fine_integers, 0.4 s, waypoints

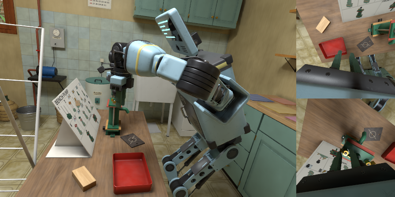R 522 -57 217, 0 0 -100, -67 74 0, 25. L 496 238 272, 0 -1 -100, -41 -91 1, 25. Base. Camera 512 928 537, -18 -93 -32, -98 15 11
52183,-5707,21688,11242,-29334,18,2459,49567,23809,27205,30602,-6582,115,2477,0,0,0

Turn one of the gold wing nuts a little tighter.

51550,-10203,24945,11240,-29345,23,2459,49554,23791,27224,30602,-6582,118,2477,7,6,0
